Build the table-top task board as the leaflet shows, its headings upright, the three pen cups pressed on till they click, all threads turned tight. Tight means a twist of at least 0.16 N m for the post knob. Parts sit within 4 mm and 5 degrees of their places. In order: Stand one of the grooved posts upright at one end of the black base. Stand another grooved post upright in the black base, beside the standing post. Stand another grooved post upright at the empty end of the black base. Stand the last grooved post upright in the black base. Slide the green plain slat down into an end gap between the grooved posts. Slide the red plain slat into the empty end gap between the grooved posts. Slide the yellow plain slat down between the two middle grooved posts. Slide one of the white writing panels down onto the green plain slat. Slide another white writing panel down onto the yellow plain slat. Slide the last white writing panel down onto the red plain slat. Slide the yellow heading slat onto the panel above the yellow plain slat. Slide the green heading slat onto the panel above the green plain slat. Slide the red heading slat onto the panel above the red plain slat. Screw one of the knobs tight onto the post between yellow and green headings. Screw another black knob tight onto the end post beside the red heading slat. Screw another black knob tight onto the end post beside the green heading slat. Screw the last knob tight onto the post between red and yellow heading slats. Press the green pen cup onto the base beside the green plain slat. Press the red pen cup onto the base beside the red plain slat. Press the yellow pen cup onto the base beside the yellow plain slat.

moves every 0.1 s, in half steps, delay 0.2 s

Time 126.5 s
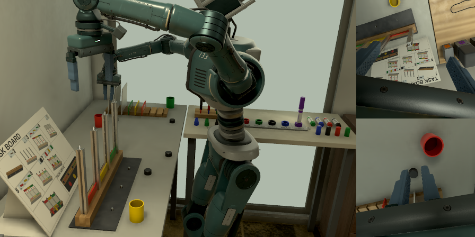C522 R418656694494600501400494507020e492587715 L446573483500600500444500417110e520535481

hold
hold
hold
hold
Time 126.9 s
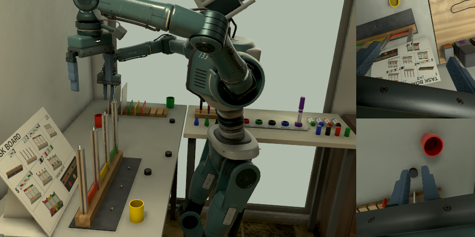C522 R418656694494600501400494507020e492587715 L446573483500600500444500417110e520535481

hold
R498476514
R500450533
R499426551
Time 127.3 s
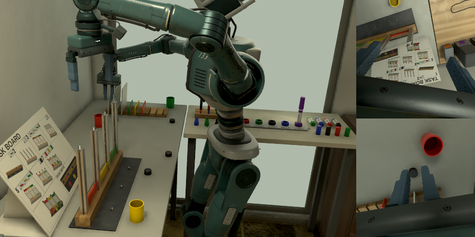C522 R418655694494600501400494506020e492587715 L446573483500600500444500417110e520535481

R501410565
R511412573
R518430582
R521464600
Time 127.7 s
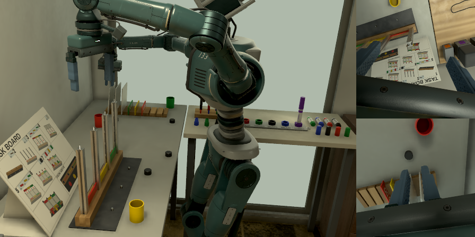C522 R418638706494600501400494507020e495584717 L446573483500600500444500417110e520535481

R517498611
R509528608
R500546595
R498552557
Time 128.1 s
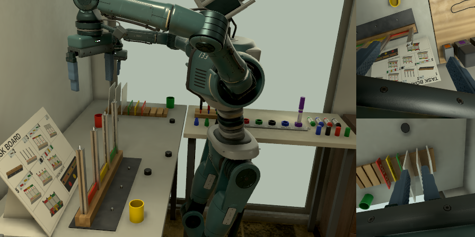C522 R422632728494600500400494507020e500582719 L446573483500600500444500417110e520535481

R498548523
R497528505
hold
R500502500
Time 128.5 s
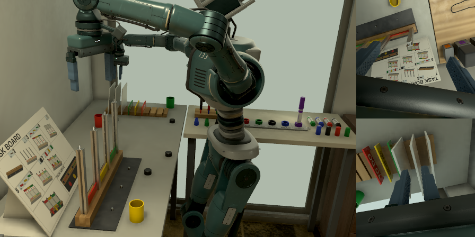C522 R422643739494600501400494507020e498584718 L446573483500600500444500417110e520535481

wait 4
R500498498
hold
hold
hold
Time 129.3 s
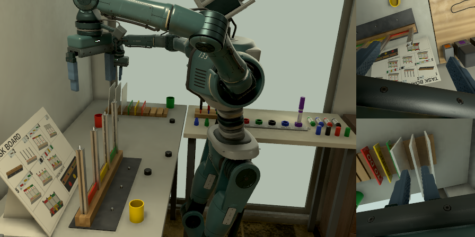C522 R422643739494600501400494507020e498584718 L446573483500600500444500417110e520535481

R502520522
R503540542
R501550538
R498550523500500500496
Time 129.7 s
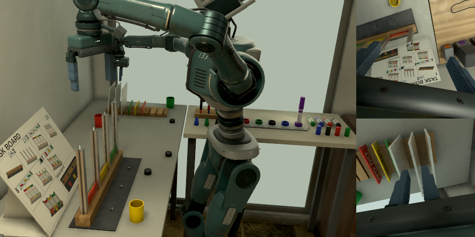C522 R422646743494600501400494507020e497585718 L446573483500600500444500417110e520535481

R497548509
R498542502
R498524500
R498508500
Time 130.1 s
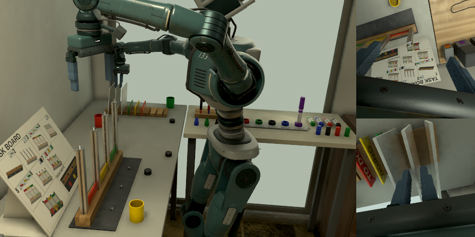C522 R422657747494600501400494507016e493588716 L446573483500600500444500417110e520535481

hold
R500498500500500500484
hold
R500500500
hold
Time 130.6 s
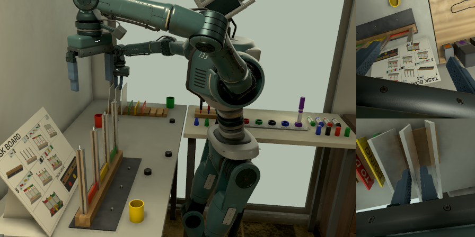C522 R422659747494600501400494507015e492589715 L446573483500600500444500417110e520535481

hold
hold
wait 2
R502474500
R502446498
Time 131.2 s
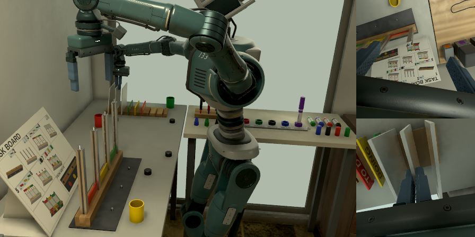C522 R422659747494600501400494507004e492589715 L446573483500600500444500417110e520535481

R502418486
R501398469
R498396443
R494406420
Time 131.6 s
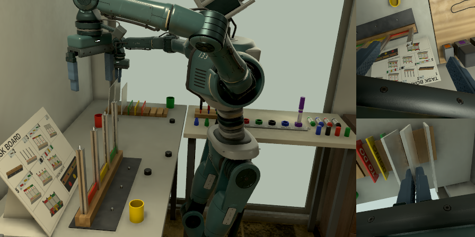C522 R422645745494600501400494507004e495586717 L446573483500600500444500417110e520535481

R495420401
R495432389e500484500 Le500500500
R498444383
R500450380
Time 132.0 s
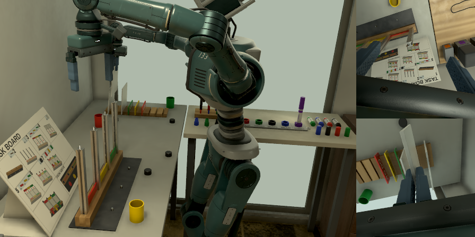C522 R421625726494600502400494507004e498582719 L446573483500600500444500417110e520535481

R503456376
R505460373
R507462375
R509464375500500498500
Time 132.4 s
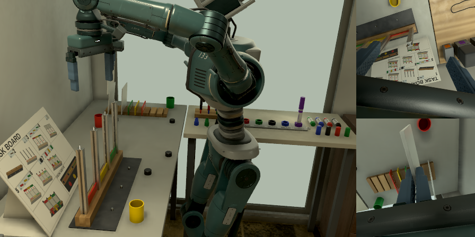C522 R421614699494600501400494507004e496580717 L446573483500600500444500417110e520535481

R513466374499500496500
R515466374e447478461
R515466376498500498500
R517466375498500498500e449464452
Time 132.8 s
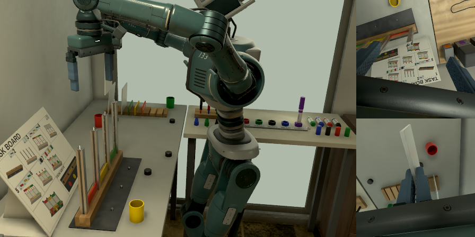C522 R423606672495600502400495507004e486578712 L446573483500600500444500417110e520535481

R519468375499500496500e450450444
R521468375e455442439
R523470374498500498500e460442434
R523468376498500498500e463442425
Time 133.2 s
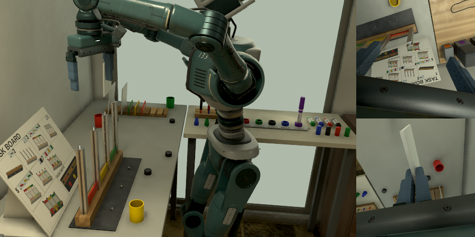C522 R427599644497600502400497507004e474570701 L446573483500600500444500417110e520535481

R524468378500500498500e463450417
R525470376500500498500e464462409
R527474376e469468404
R528476378498500498500e477472401
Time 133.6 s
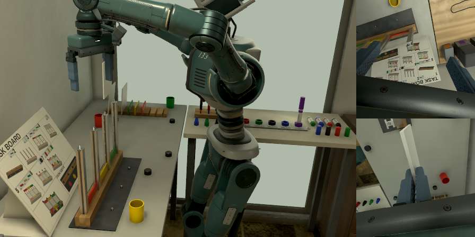C522 R432592616499600501400499507004e465557684 L446573483500600500444500417110e520535481

R529480385e483476401
R527486396e491482410
R516502428e493494438
R506516464e495504470
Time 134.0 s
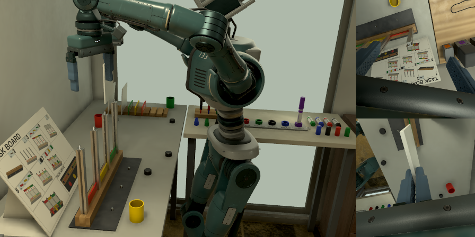C522 R438587590500600501400500508004e459551662 L446573483500600500444500417110e520535481

R500514490500500498500
hold
R502500500500500500500
hold
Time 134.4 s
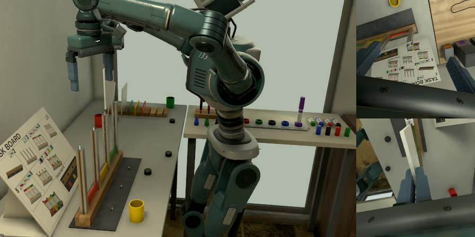C522 R439590582500600501400500508004e458551653 L446573483500600500444500417110e520535481

R500500500
R498504502
R498510502
R500512500
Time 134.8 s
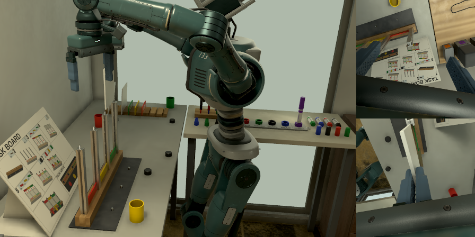C522 R439590582500600501400500508004e458551653 L446573483500600500444500417110e520535481

R500510500
R500510500
R500510502
R500510502
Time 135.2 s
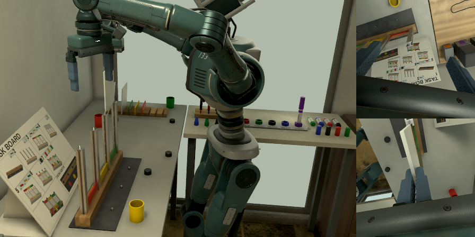C522 R439592582500600501400500508004e458552654 L446573483500600500444500417110e520535481

R500510500
R500510500
R498510500
R498510500
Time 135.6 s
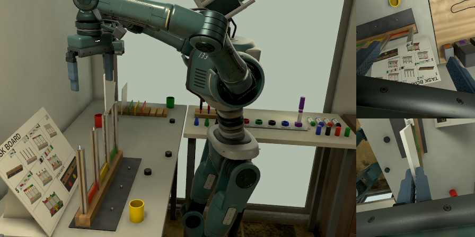C522 R439595582500600501400500507004e457553654 L446573483500600500444500417110e520535481

hold
hold
hold
R502524500
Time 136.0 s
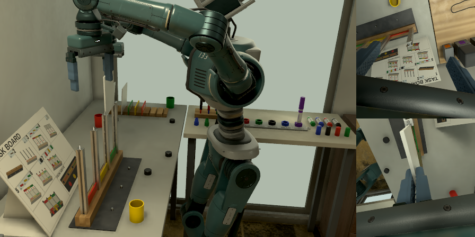C522 R439596582500600501400500508004e457554655 L446573483500600500444500417110e520535481

R502552500
R500570500
R498578500
R500582500
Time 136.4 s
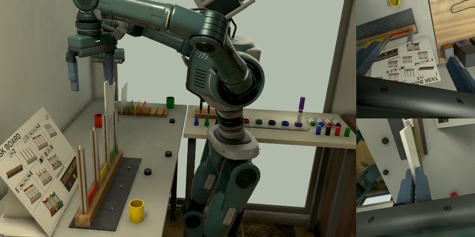C522 R439604582500600501400500507004e456556655 L446573483500600500444500417110e520535481

R500586500
R500588500
R500588500e494534501
R500582500
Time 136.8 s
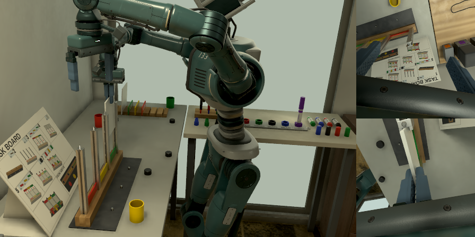C522 R439623582500600501400500507004e454565656 L446573483500600500444500417110e520535481

R500570500
R500552500
R500530500
R500512500
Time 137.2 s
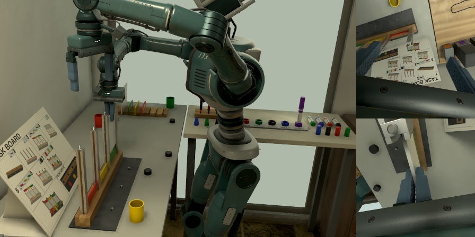C522 R440640583500600501400500507004e452573656 L446573483500600500444500417110e520535481

hold
R500500500
hold
R500500500500500500516
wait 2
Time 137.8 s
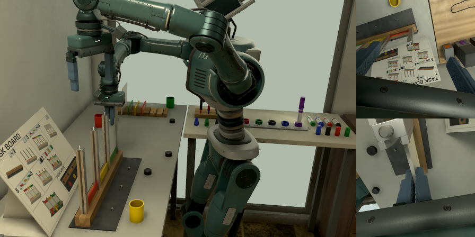C522 R440643582500600500400500507004e452575656 L446573483500600500444500417110e520535481

hold
hold
hold
R500478500
R500458500
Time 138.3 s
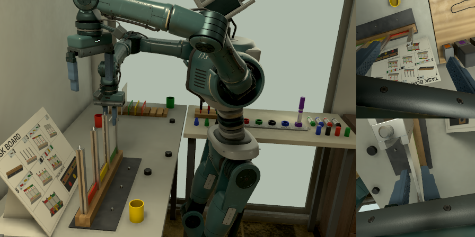C522 R440643582500600500400500507020e452575656 L446573483500600500444500417110e520535481

R500448498
R500444500
R500442500
R499442504
